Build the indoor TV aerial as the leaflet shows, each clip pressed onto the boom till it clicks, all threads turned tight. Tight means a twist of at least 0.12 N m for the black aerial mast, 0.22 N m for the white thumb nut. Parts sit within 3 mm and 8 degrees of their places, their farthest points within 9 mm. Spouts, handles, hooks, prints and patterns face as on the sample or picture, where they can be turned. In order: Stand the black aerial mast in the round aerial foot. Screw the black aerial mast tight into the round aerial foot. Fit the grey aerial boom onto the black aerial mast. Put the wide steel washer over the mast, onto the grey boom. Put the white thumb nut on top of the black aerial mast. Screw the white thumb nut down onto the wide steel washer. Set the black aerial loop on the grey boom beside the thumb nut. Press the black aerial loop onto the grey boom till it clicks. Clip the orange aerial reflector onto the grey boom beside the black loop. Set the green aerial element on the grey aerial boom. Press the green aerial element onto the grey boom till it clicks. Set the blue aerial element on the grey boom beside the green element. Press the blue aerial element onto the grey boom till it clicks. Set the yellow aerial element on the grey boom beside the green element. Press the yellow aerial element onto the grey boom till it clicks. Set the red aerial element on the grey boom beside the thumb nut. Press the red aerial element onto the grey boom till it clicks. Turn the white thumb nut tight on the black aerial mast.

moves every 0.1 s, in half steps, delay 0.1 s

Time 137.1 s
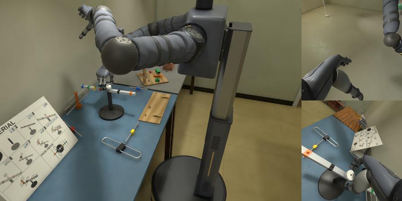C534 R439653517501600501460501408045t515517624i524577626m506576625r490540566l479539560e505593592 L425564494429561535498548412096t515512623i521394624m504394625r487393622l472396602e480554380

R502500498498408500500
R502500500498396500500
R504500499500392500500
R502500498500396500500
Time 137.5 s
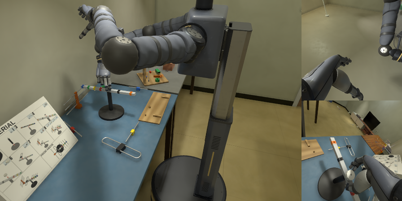C534 R439653516500600500529500404045t515517624i524577626m506576625r490540566l479539560e498595578 L425564494429561535498548412096t515512623i521394624m504394625r487393622l472396602e480554380

R502498498500424500500
R502498500502464500500
hold
hold
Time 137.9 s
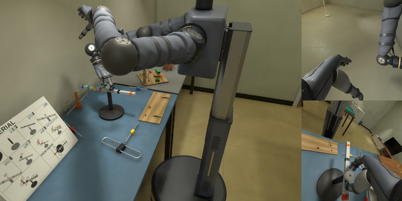C534 R440653516500600500567500426045t515517624i524577626m506576625r490540566l479539560e492591559 L425564494429561535498548412096t515512623i521394624m504394625r487393622l472396602e480554380

hold
hold
R500498498500496500500t500505500i500495500m500496500
R500496498500494502500
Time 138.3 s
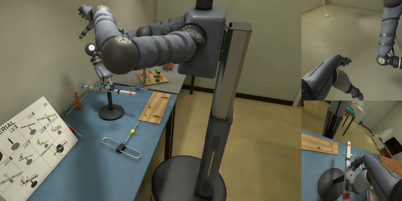C534 R440653516500600500567500426045t515517624i524577626m506576625r490540566l479539560e491591559 L425564494429561535498548412096t515512623i521394624m504394625r487393622l472396602e480554380

Rt500505500i500495500m500496500
R500498502500498500500t500504500i500494500m500496500
Rt500504500i500494500m500496500
R500500500t500504500i500494500m500496500
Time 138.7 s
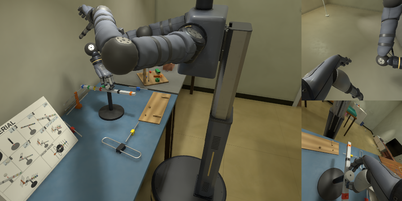C534 R440653516500600500569500428033t515522624i524570626m506571625r490540566l479539560e491591558 L425564494429561535498548412096t515512623i521394624m504394625r487393622l472396602e480554380

Rt500499500i500494500m500496500
R500500500500508500500t500499500i500499500m500496501
R500500500500542500500m500496501e514506565
R498502502500580502500m500495500
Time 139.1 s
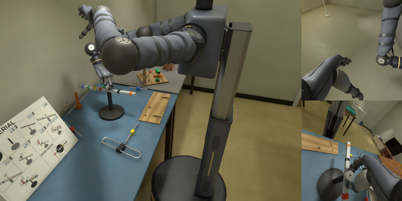C534 R439653516500600501565501424029t515522625i524566626m506566626r490540566l479539560e491591559 L425564494429561536498548412096t515512623i521394624m504394625r487393622l472396602e480554380

R501502504500600500500m500494500
R500498502498606500500t501505499i500497499m500498499e549512610
R500498502498600500500t501513497i499493498m500494497r500501498l500500498
R500500500498590502500t502520495i499490497m500491495r500500497
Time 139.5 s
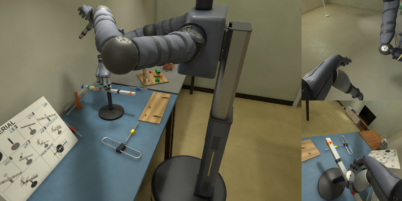C534 R439653516500600501499501400027t515522624i524565625m506565627r490540566l479539560e499594581 L425564495429561535498548412096t515512623i521394624m504394625r487393622l472396602e480554379

R500500498498584502500t502521494i499490497m499488494l501500497
R500498498498580500500m499488495r500500497e525508535
R500498500498578500500t503520495i499492498r500500497l501500498
R500500500500578500500r500500497l500500498e513518508
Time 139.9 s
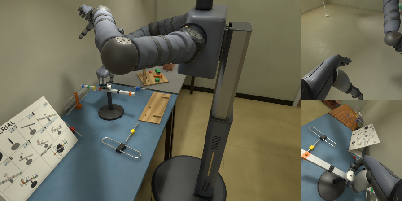C534 R439653516500600501442501419024t514524624i524563625m506564626r490540562l479539557e506594593 L425565494429561535498548412096t515512623i521394624m504394625r487393622l472396602e480554380

R500500500500580500500r500500497l500500498
R500500500500584500500
R498500500500594500500r500501497l500501498
R498500500500604500500
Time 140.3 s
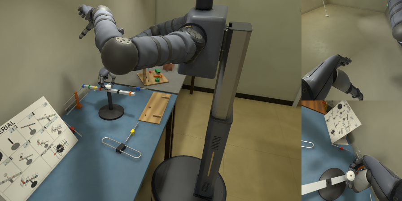C534 R439653517501600500406501466024t515525624i524563625m506564626r490540559l479540554e508598593 L425564494429561535498548412096t515512623i521394624m504394625r487393622l472396602e480554380

R500498500502608500500e475534429
R500498500502608500500t502516496i498494498m500490496l500500499
R500500500502608500500t501506499i499498499m500496499
R502498500502604500500t500499500i500501500m500501500r500500501l500500501e475518403
